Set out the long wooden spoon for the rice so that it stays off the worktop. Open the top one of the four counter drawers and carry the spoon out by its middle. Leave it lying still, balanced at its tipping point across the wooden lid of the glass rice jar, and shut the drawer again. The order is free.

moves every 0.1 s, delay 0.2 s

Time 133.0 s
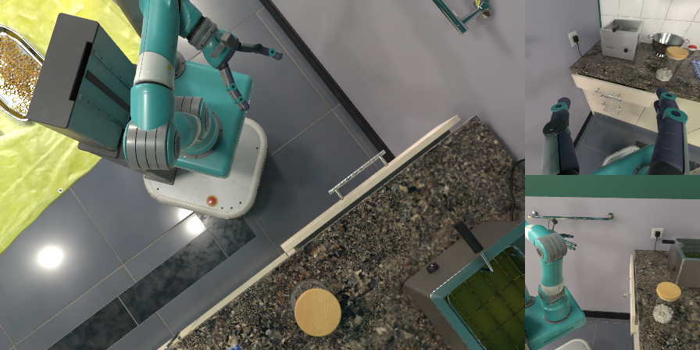C583 R494719320576539449446496416106t500437622i510562623m490562623e448695283

hold
R500502500
R500507500e500507500
R500514500e500515500
R500520500e500521500
R500525500e500522500
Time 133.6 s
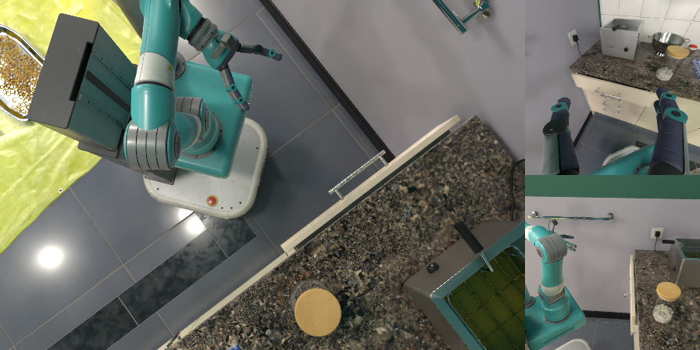C583 R494722320576539449446496416106t500437622i510562623m490562623e448696283

R500527500e500522500
R501526500e500522500
R501523500e500522500
R500521500e500522500
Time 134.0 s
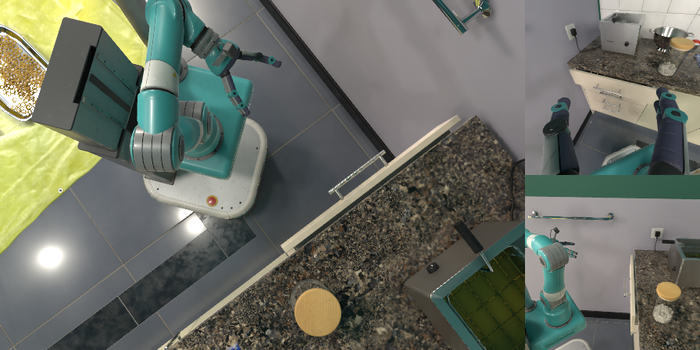C583 R494732320576539449446496416106t500437622i510562623m490562623e448705283

R500521500e500522500
R500521500e500522500
R500522500e500522500
R500522500e500522500
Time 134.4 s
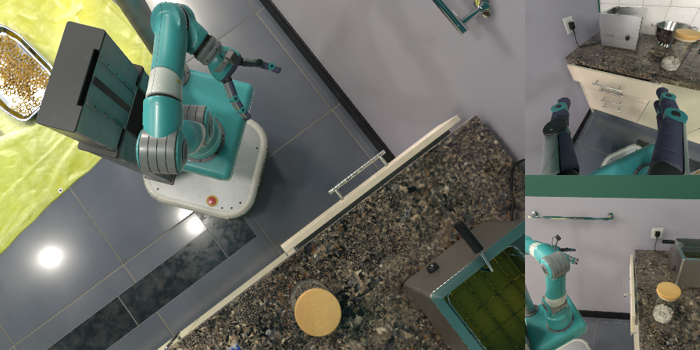C583 R494741320576539449446496416106t500437622i510562623m490562623e448714283

R500522500e500522500
R500521500e500522500
R500519500e500522499
R500514500e500521499
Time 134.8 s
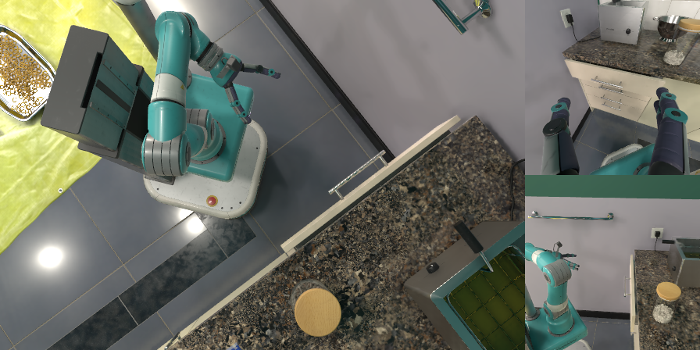C583 R494750320576539449446496416106t500437622i510562623m490562623e448723283

R500507499e500513499
hold
R500500500
hold
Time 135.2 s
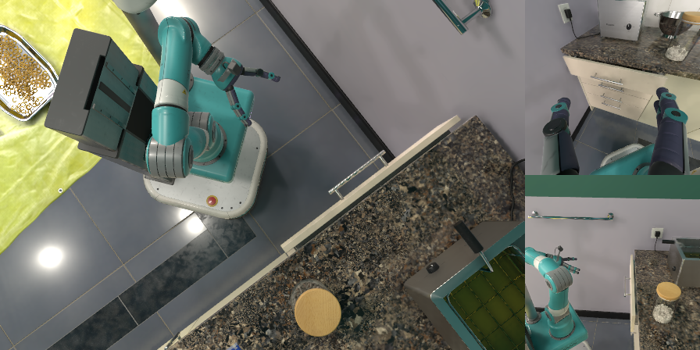C583 R494755320576540449446496416106t500437622i510562623m490562623e448731283

R500501500
Rt500501500i500499500m500499500
R501502499499500501500t500510500i500490500m500490500
R503503499498499503500t500512500i500488500m500488500
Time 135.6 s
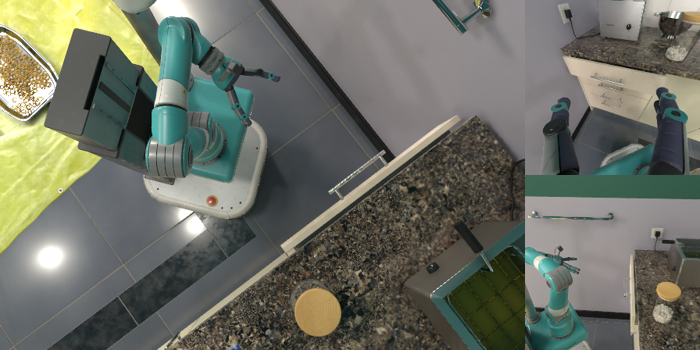C583 R494755320576539449446496416106t500437622i510562623m490562623e448731283

R507505498496498505500t500511499i500489499m500489499
R510507497495497507500t500508499i500490499m500490499
R514510495494496511500t500507500i500489500m500489500
R516512494495495515500t500506500i500488500m500488500
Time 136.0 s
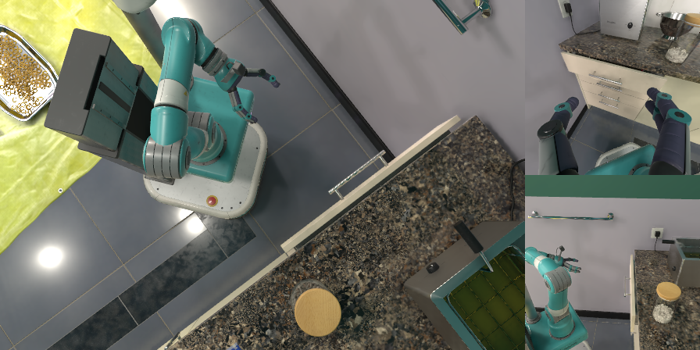C583 R496757319575541448447490416086t500449622i510550623m490550623e446731283

R517513494496493516500t500506500i500488500m500488500
R517512494497492517500t500506500i500495500m500495500
R517512494497490517500t500507500i500495500m500495500
R517511494498489517500t500508500
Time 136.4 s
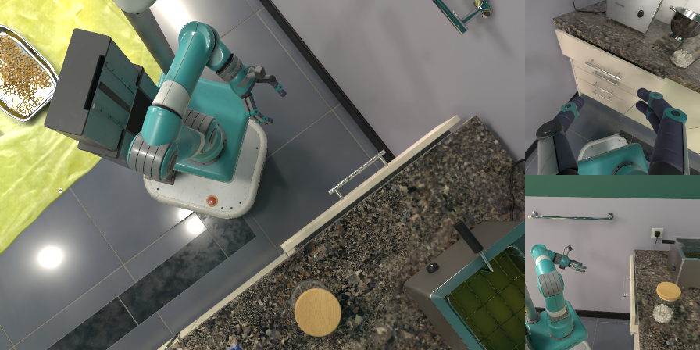C583 R502762317569553451458474413066t500456622i510536623m490536623e439731284

R516512494499488516500t500502500i500496500m500496500
R516512494500487515500t500498500i500499500m500499500
R516512494501485513500t500504500i500499500m500499500
R517513494502484512500t500514499i500491499m500491499
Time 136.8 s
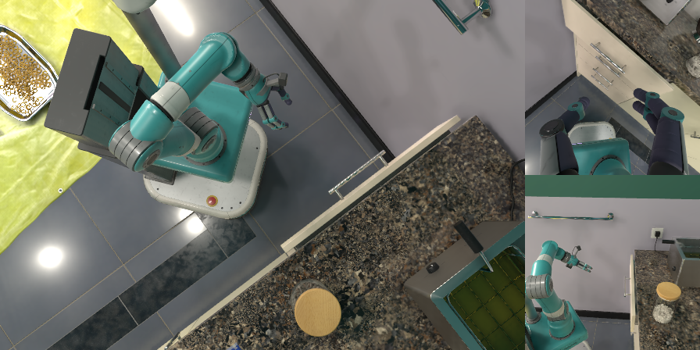C583 R509767315562567459479464409056t500462622i510533623m490533623e430731289

R518515494503483509500t500501500i500499500m500499500
R519516495504483507500t500501500i500501500m500501500
R519516495505483504500t500497500
R519517496505483501500
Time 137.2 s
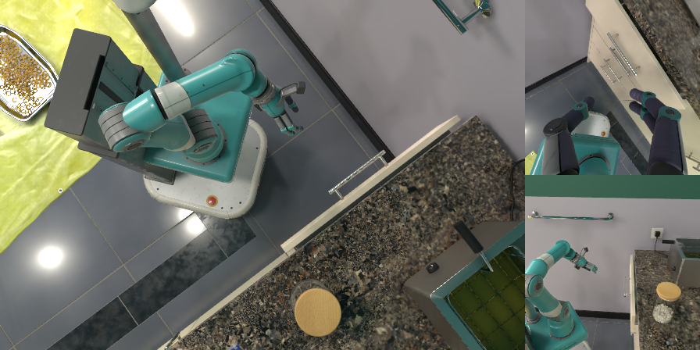C583 R516773312558578475506466406047t500468622i510529623m490529623e424731298

R519516496505485497500
R518514497504487494500i500501500m500501500
R517511497503489492500
R516510497503490490500
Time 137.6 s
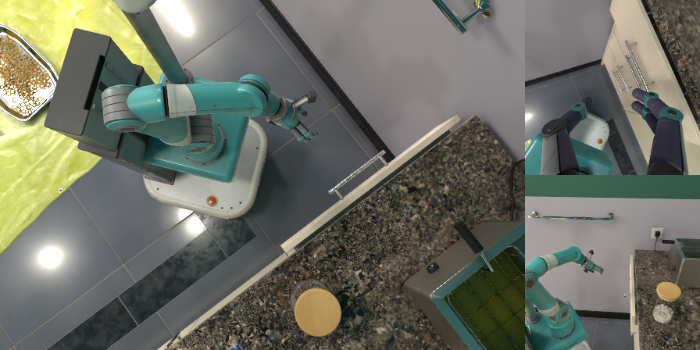C583 R524780311561579493527472408051t500467622i510532623m490532623e424730308

R516509497502492489500
R517508497500495489500
R518508497498497489500
R518507496497498490500
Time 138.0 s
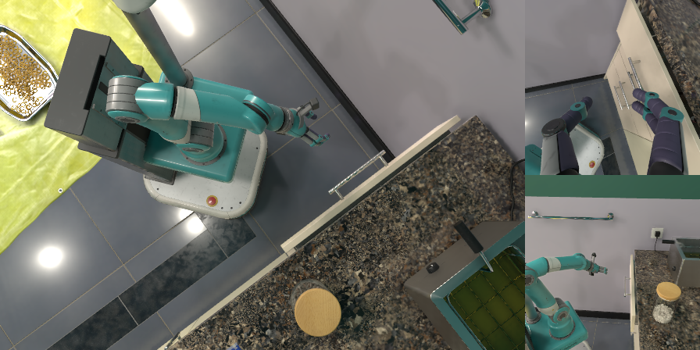C583 R531784310571570504534470411051t500467622i510532623m490532623e427729313

R518506495495500491500
R518505495494501491500
R517506494492503493500
R515508493490504495500
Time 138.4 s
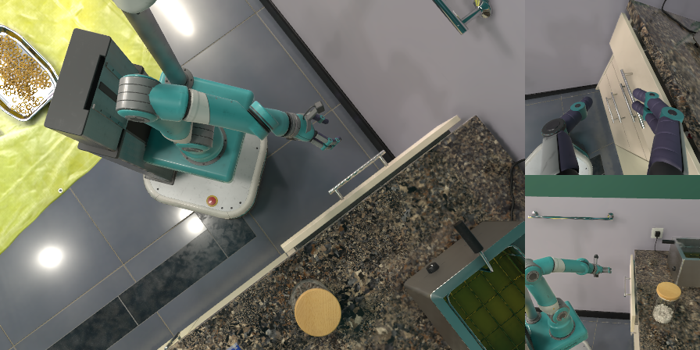C583 R539786308580560501531461413052t500467622i510532623m490532623e432727313

R513509494488504497500
R509512494487505501500
R505515493485507505500
R503516493484507507500
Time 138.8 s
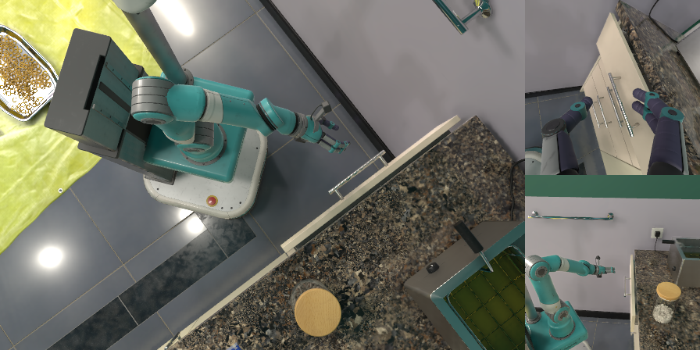C583 R545790305583554489524446419052t500467622i510532623m490532623e440726311

R502516494484506509500
R502514495484505510500
R503513495485505511500
R505512495486506513500
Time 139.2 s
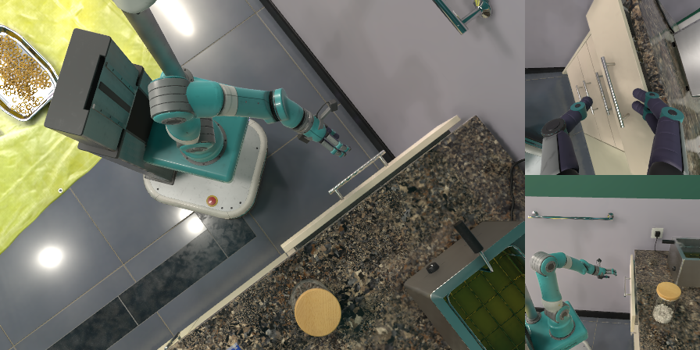C583 R546796302575558469525432431052t500467622i510532623m490532623e449725311

R509512494488507514500
R512513493489507515500
R513515491492506514500
R513516489494506512500
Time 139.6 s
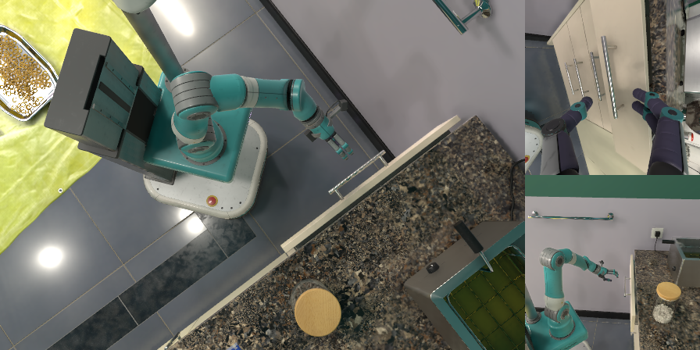C583 R549801299560564452533425442052t500467622i510532623m490532623e461726314

R512514489497505509500
R509511492499504507500
R505507495500502504500
hold
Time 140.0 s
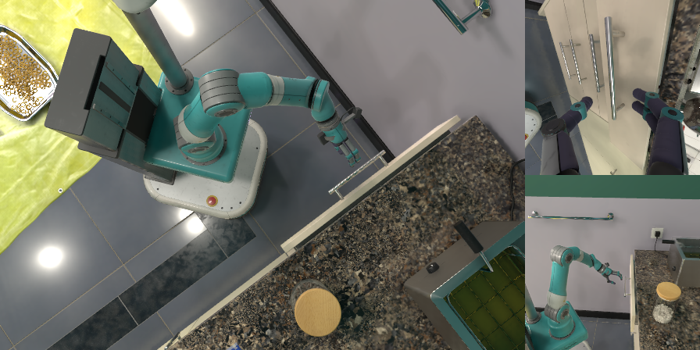C583 R553808295545569443541427445052t500467622i510532623m490532623e474730316

hold
hold
hold
R503504496t500502500i500498500m500498500
R506509492t500505500i500495500m500495500
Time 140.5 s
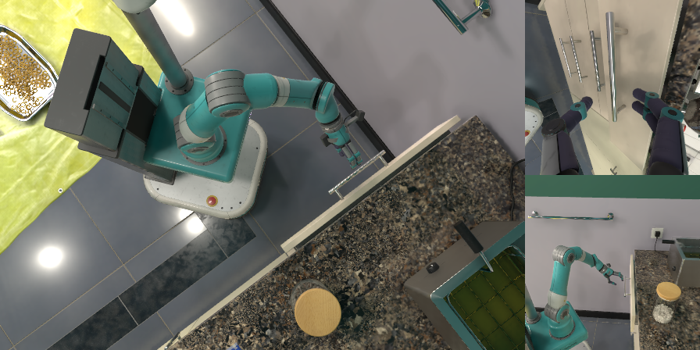C583 R554809294543570443542428444052t500467622i510532623m490532623e477731316

R510515487
R512519484t500505500i500495500m500495500
R513520483t500505500i500495500m500495500
R512519485t500505500i500495500m500495500
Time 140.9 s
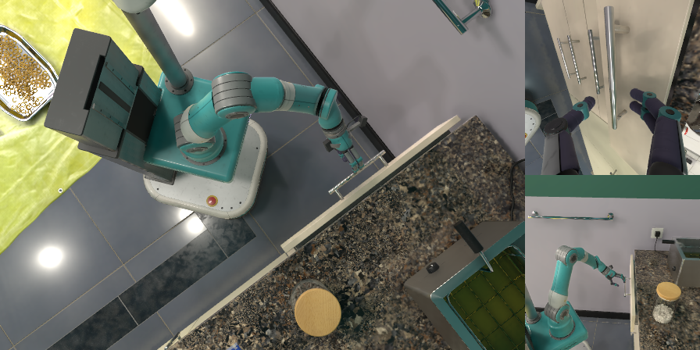C583 R557813290543570443542428444044t500471622i510529623m490529623e480732315

R509514488t500505500i500495500m500495500
R506509492t500505500i500495500m500495500
R503505496t500505500i500495500m500495500
Rt500505500i500495500m500495500
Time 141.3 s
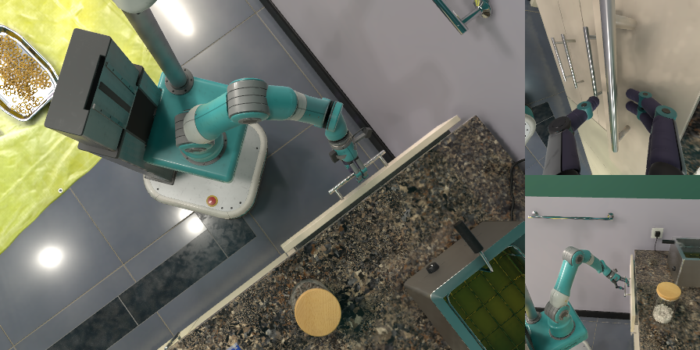C583 R561820284543570443542428444033t500476622i510523623m490523623e488736313

Rt500505500i500495500m500495500
Rt500505500i500495500m500495500
Rt500505500i500495500m500495500
Rt500505500i500495500m500495500
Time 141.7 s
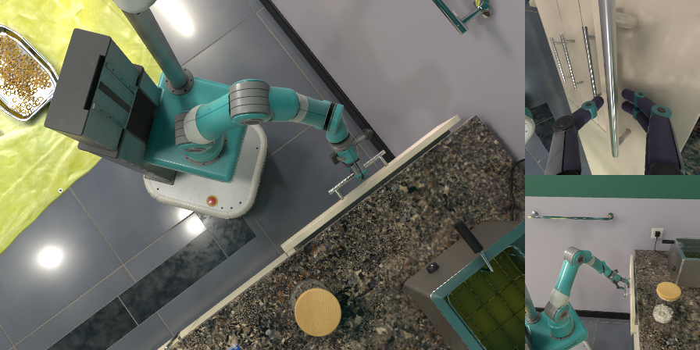C583 R562821283543570443542428444021t500482622i510518623m490518623e489737313

Rt500505500i500495500m500495500
Rt500505500i500495500m500495500
R497500504t500505500i500495500m500495500
R493500508t500505500i500495500m500495500
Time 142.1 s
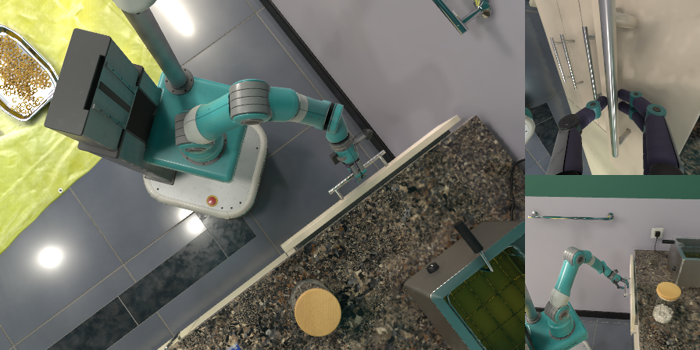C583 R562821284543570443542428444010t500488622i510512623m490512623e489737313

R489500514t500505500i500495500m500495500
R485500520i500497499m500497499
R479499528t500507497i500490496m500490496
R474499534t500516490i500481491m500481491
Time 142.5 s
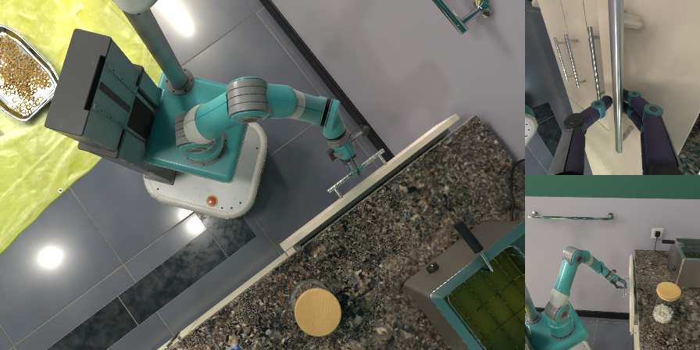C583 R559821287543570443542428444005t500493622i510513625m490513625e488736314

R471500539t500524482i500473485m500473485
R468500542t500524481i500474485m500474485
R467499543t500524481
R467497544t500523483i500480489m500480489
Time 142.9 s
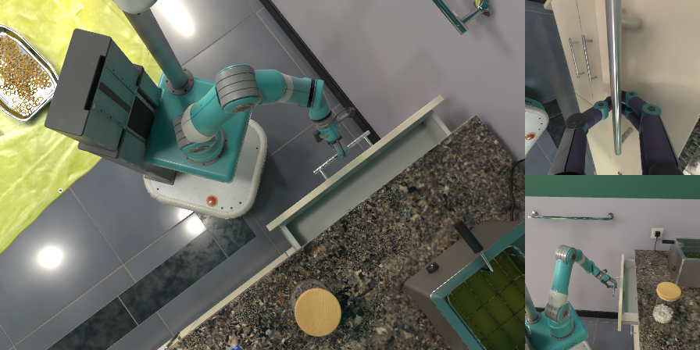C583 R549821301543570443542428444000t500498620i510506622m490506622e482734320

R467496544i500482490m500482490
R467497544t500523483
R467497544501500501500
R468497543
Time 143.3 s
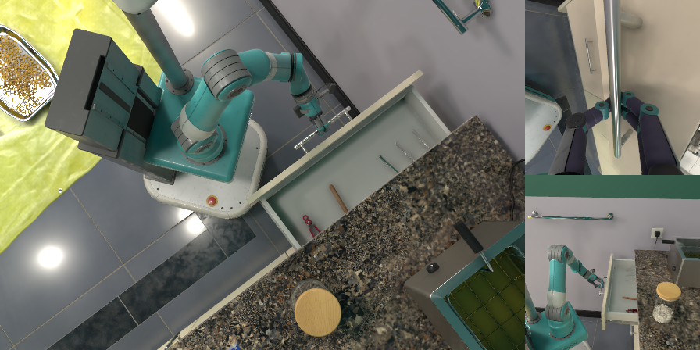C583 R536822318543569443542428444000t500499619i510503621m490503621e476732327

R470497540
R473497537
R477497531
R481497526
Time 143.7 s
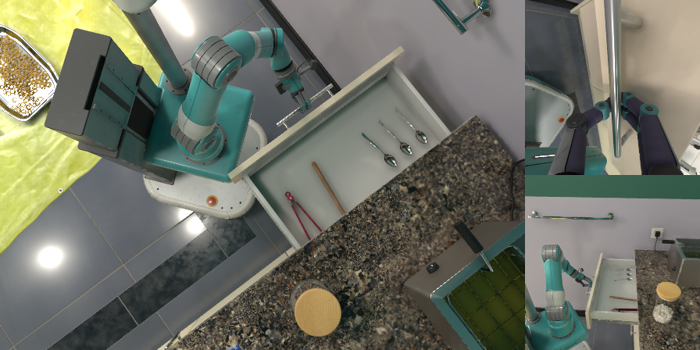C583 R524822335543570443542429444000t500499619i510503621m490503621e471732334

R487497519
R491497513
R495497507
hold
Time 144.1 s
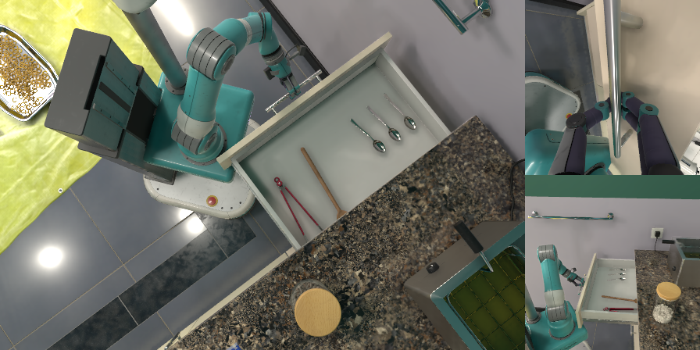C583 R517822344543570443542429444000t500499619i510503621m490503621e468733339

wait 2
R500496502t500513493i500491496m500491496
Rt500499500i500499500m500499500
Rt500499500i500501500m500501500
R499496502t500498499i500502499m500502499
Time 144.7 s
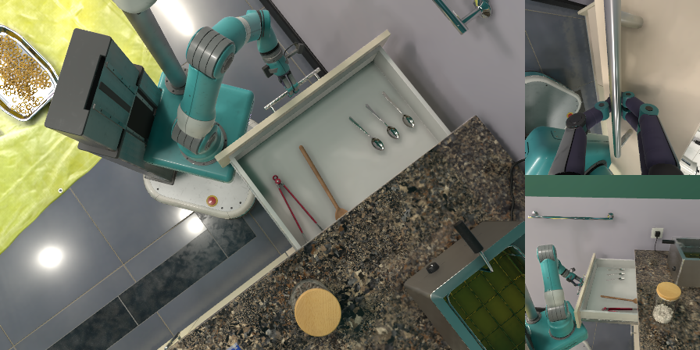C583 R516822345542570443542429444000t500499619i510503622m490503622e468734339

R497494505501500500500t500498499i500503499m500503499
R495489507501499499500t500493500i500508500m500508500
R493481509502498496500t500484501i500516500m500516500
R493473509503498494500t500484500i500517500m500517500
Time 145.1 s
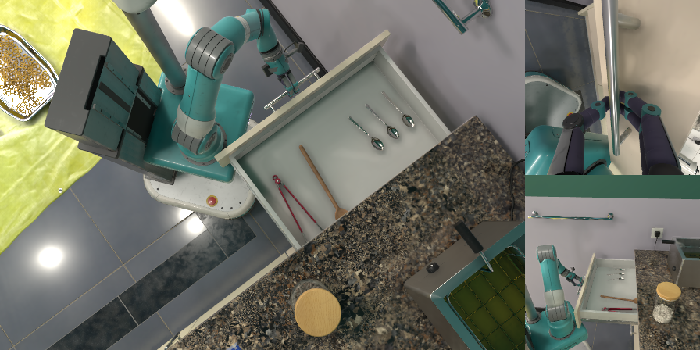C583 R516821346542571443542429443000t500493621i510507622m490507622e467733339

R497466503505499492500t500487499i500510500m500510500
R503463497506500490500t500496500i500503500m500503500
R506466493507502490500t500501501
R506472493507504491500t500504501
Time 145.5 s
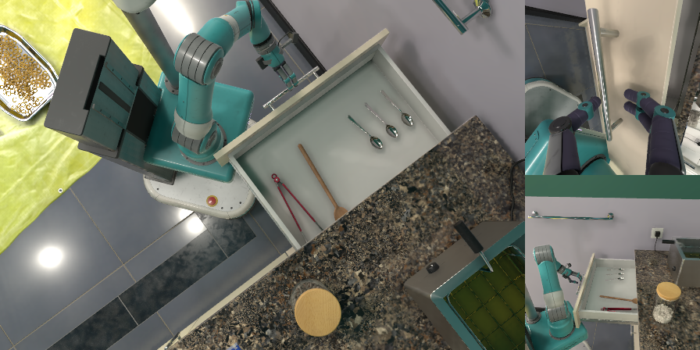C583 R513810349549570448538429441033t500476622i510523623m490523623e461730333

R505481494505504494500
R503489495503503496500
R502495497502502498500
hold
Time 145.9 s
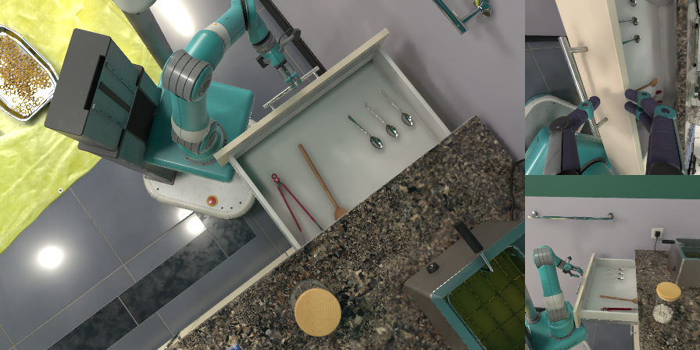C583 R516799346556568452527431433031t500477622i510522623m490522623e456727324

hold
hold
Rt500498500i500502501m500502501
Rt500488503i500511503m500511503
Rt500476504i500526504m500526504
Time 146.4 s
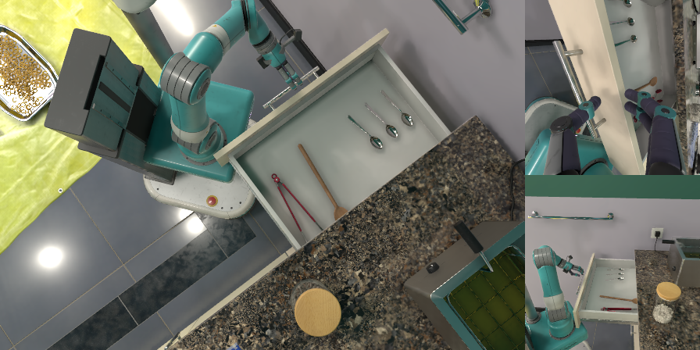C583 R516797346556568452525431432030t500478622i510522623m490522623e456727323

Rt500466501i500531501m500531501
Rt500470497i500530497m500530497
hold
Rt500490497
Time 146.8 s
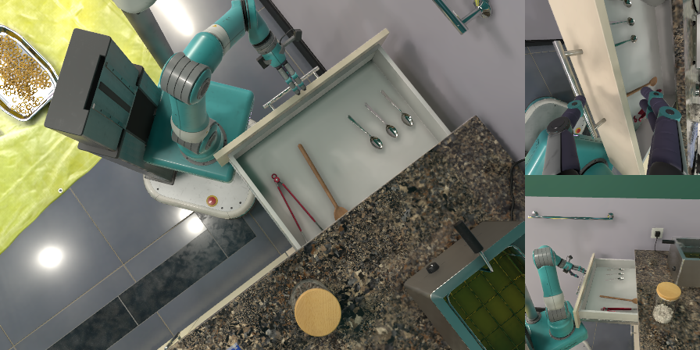C583 R516797346556568452525431432083t500451626i510548626m490548626e456727323

hold
hold
R502498497501501499500t500508500i500491500m500491500
R504495494503503497500t500512500i500488500m500488500
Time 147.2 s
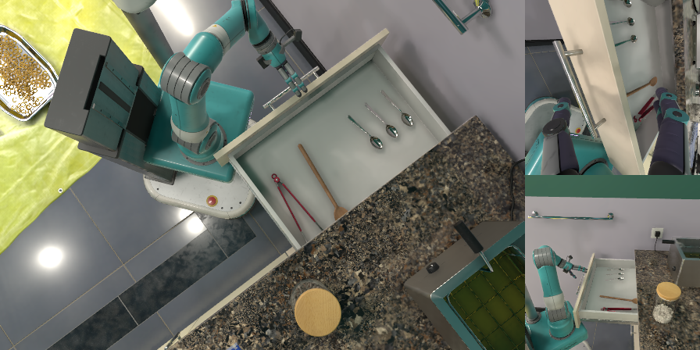C583 R516797346556568452525431432106t500436622i510562623m490562623e456727323

R506492490505505495500t500511500i500488500m500488500
R508489487507507494500t500509499i500489499m500489499
R511487483508509492500t500507499i500489496m500489496
R512485479510510491500t500506500i500488493m500488493
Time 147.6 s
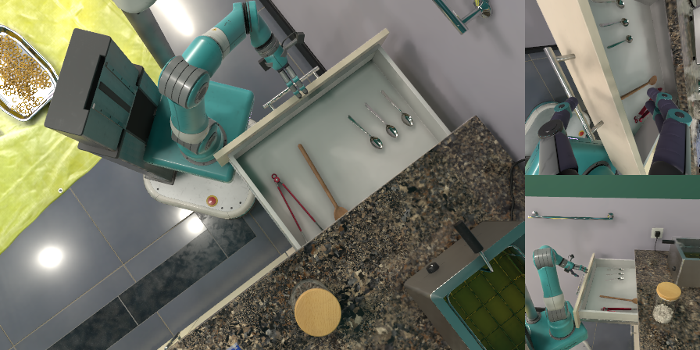C583 R518795343557567453518434427088t500448623i510550623m490550623e455726321

R513486476510511490500t500506499i500486487m500486487
R513489473509513490500t500507495i500488489m500488489
R514497467507514491500t500508493i500490493m500490493
R514504461505515492500t500509489i500490497m500490497
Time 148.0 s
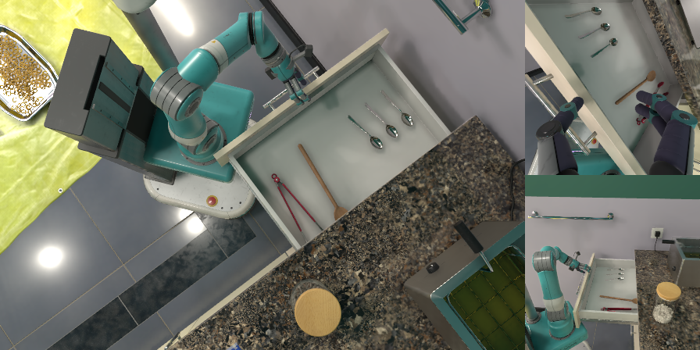C583 R523790334559566453498444417063t500456622i510533614m490533614e452725314

R514510455503517492500t500512490i500494499m500494499
R514513452502517492500i500495499m500495499
R513516450502517493500t500507496i500497500m500497500
R513517449502516493500t500505499
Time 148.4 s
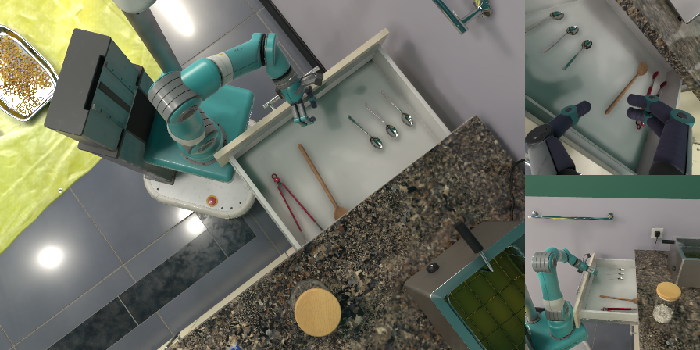C583 R529792317555563445473451417040t500468611i510523609m490523609e451725312

R513518450503516493500t500505500
R513520451503515493500t500505500
R513523452504514493500t500504500
R514526454505513494500
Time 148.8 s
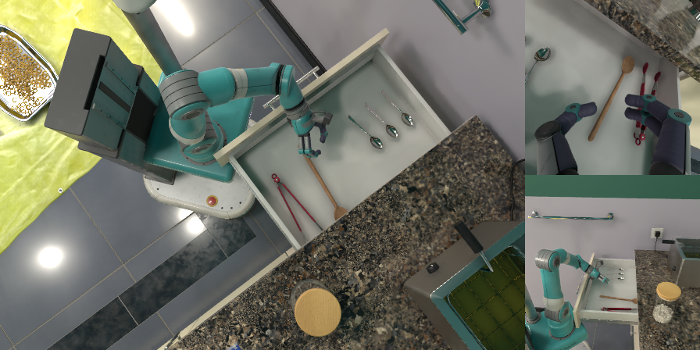C583 R534798296547561436450459424031t500475608i510521609m490521609e456726314

R515531458506511495500
R515534463506509496500
R514533470506506497500
R512529477505504498500
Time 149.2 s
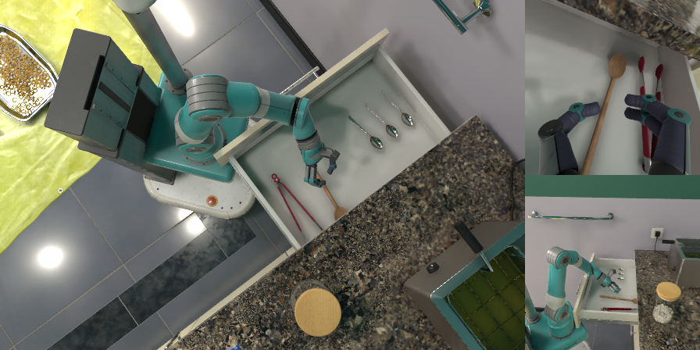C583 R539810277540562433434469431028t500478608i510521609m490521609e468728313

R509522484503503499500
R506515489502502499500
R503507495
hold
